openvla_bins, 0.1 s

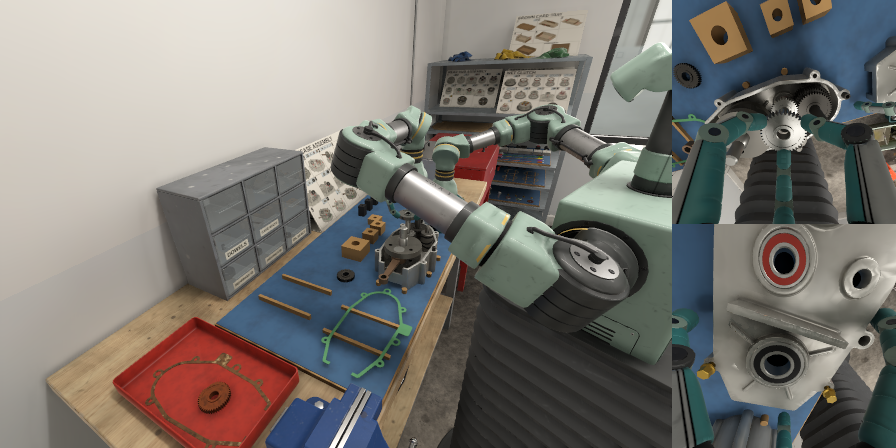R 365 -21 1119, 7 87 48, 71 30 -64, 142, tips 0 -99 136, 86 49 135, -85 49 136. L 203 -33 896, 6 88 47, 34 -46 82, 44, tips 0 30 146, 27 -15 146, -26 -15 146. Base. Camera 567, -6 -88 -47

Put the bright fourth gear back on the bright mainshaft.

128 128 128 128 128 128 255 128 128 128 128 128 128 128 128 128 128 132 130 128 128 128 52 128 128 128 128 128 128 128 128 128 128 128 128
